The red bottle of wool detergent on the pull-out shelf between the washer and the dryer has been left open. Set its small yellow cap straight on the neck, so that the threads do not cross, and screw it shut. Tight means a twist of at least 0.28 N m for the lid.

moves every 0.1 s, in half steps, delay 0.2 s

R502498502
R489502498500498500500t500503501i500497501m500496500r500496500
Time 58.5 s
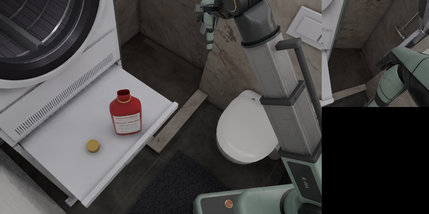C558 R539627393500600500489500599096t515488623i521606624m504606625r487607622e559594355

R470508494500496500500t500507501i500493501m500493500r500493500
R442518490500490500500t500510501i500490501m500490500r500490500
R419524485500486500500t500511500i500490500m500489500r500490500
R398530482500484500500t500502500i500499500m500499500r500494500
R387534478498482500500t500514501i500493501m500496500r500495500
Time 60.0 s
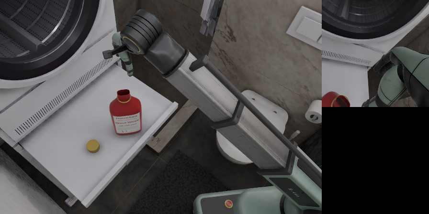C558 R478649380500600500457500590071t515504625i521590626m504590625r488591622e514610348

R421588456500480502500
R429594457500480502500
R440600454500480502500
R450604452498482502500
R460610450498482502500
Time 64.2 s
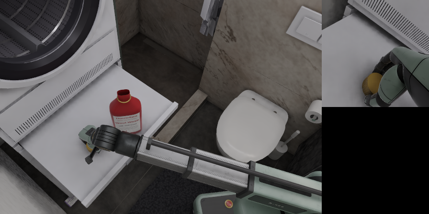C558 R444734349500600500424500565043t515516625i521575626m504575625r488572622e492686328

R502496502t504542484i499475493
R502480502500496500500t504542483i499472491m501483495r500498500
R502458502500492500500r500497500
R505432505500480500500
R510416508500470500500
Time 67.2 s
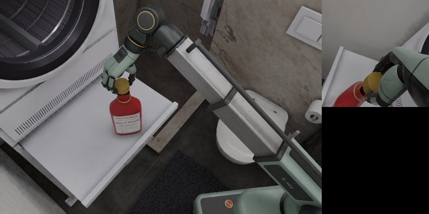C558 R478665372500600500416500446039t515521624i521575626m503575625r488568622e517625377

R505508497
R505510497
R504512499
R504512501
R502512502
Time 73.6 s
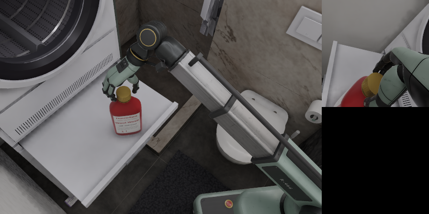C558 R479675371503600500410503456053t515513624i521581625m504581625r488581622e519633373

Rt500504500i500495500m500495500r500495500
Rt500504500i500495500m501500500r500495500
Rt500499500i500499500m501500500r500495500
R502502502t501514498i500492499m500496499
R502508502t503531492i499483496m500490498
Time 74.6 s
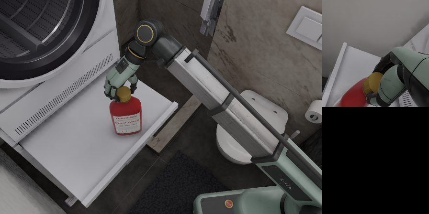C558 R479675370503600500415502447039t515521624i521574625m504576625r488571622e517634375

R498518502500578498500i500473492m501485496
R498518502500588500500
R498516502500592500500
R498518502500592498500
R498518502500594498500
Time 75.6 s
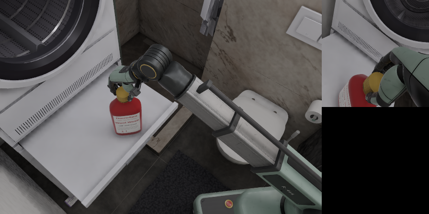C558 R478675370500600496419502559038t515522624i521574625m504576625r488569622e522636349

R501518504500572500500
R501518504498548500500
hold
hold
hold
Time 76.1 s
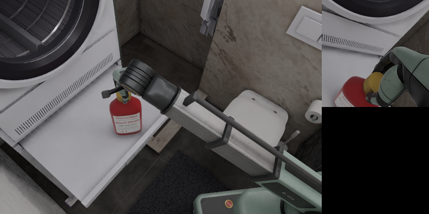C558 R477676370497600497467502594038t515522624i521574625m504576625r488569622e512635340

hold
R502522502500506498500
R500526502498512498500
R500530502498524498500
R499530504498536498500r500493498
R499530504498544498500
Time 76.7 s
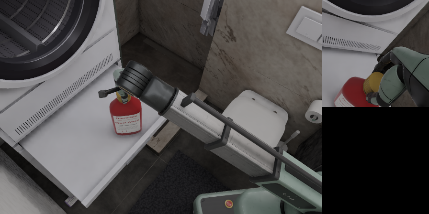C558 R477676370496600497472502596038t514522624i521574625m504576625r488569622e511636339

R499532504498546498500
R498532502498544500500r501497499
R498532502496544501500
R498532502496546501500
R498530502496546501500t511542484i498476493r500494499
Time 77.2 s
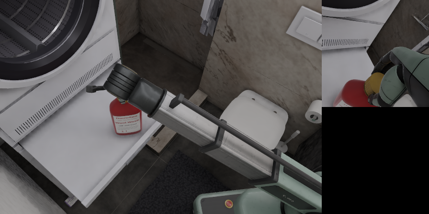C558 R477676371495600498502502600038t509521623i522572625m505575624r487567621e503636337

R498530502498534500500
hold
hold
hold
R500530500496490499500
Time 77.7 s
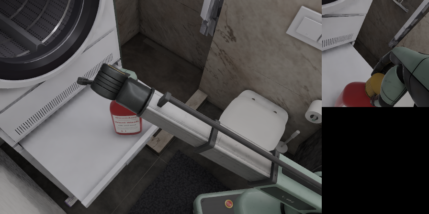C558 R476676372493600499529503596037t505520623i522570625m505575624r487568621e497635338

R500530500498480498500t511533490i499483495m500488498r501495499
R500526500498476500500t503512499i499494499m500496500r500499500
R498522500498478500500t498500500i500500501m500501500r500501500
R496514501i499500500r500502500
R498498500498492500500t498500499i500500499m500501500r500502500
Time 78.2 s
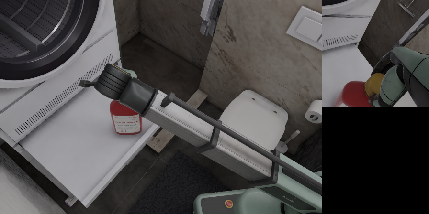C558 R476676371494600498518503598039t507519623i522571625m505575624r487567621e499635338

R502484500i500501499m500501500r500501500
R504480501t499499499i500503500m500503500r500503500
R502474502t503494500i500507501m500508500r501509500
R502468502t507490501i499512501m500510501r501514500
R502452502t508490501i499514500m500511500r501515500
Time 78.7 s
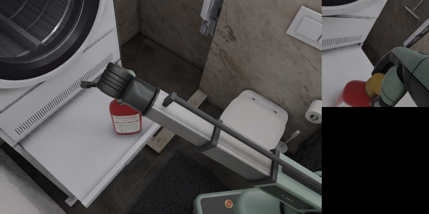C558 R476676371494600497513504599045t505517622i522574625m505579624r486572622e501635338

R504438501t506491501i499512500m500511500r500513500
R510422498t504491501i500510500m500511500r500511500
R521416493t502491500i500509500m499511500r500510500
R537420483t501494500m499506500
R552428476t501497500i500503500m500502500
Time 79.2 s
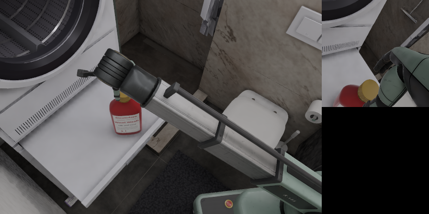C558 R477663371494600497513504599078t514501624i521592625m505596625r487592622e501625338

R559444470m500499500
R559460470m500498500
R548476477m500497500
R535484484
R521492493
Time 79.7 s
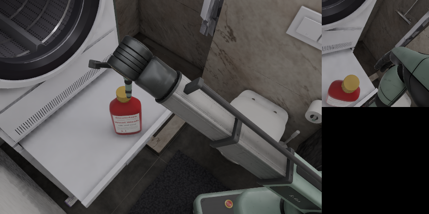C558 R488649365494600497513504599086t515497624i521597625m504599625r487597622e510612333

hold
hold
hold
hold
hold
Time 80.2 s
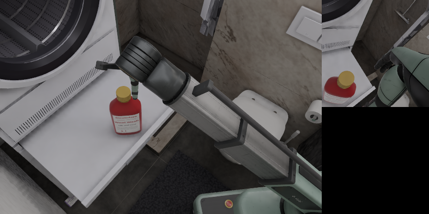C558 R491648363494600497513504599085t515497624i521597625m504597625r487597622e514611331

hold
hold
hold
hold
hold
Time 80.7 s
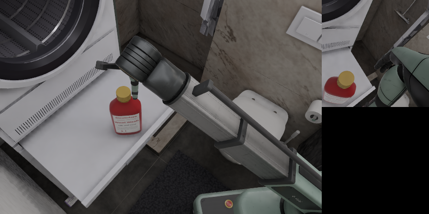C558 R491648363494600497513504599085t515497624i521597625m504597625r487597622e514610331

done
